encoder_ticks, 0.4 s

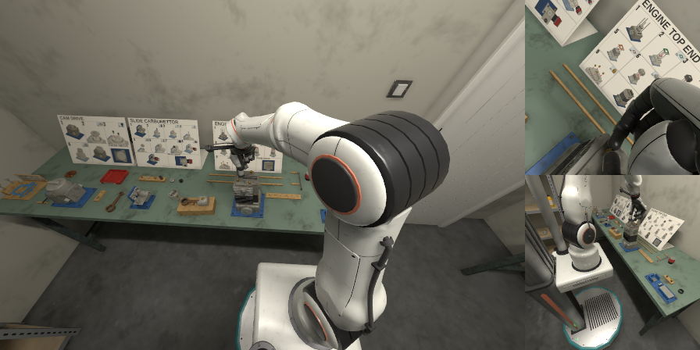R joints -31 11 110 -21 41 12, 535 290 1035, -21 -5 -98, 94 26 -22, 0, tips 25 54 154, 26 79 157, 9 64 89, -14 61 80, -31 60 73. Torso joints 571. Base. Head 3 49. Camera 19 162 1634, 65 3 -76, 5 -100 0
1695,2174,3305,1811,2512,2187,0,25,54,154,26,79,157,9,64,89,-14,61,80,-31,60,73,571,0,0,2048,2083,2610

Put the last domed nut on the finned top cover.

1630,2188,3289,1563,2653,2671,0,25,63,150,28,69,152,9,64,89,-14,61,80,-31,60,73,571,0,0,2048,2083,2610
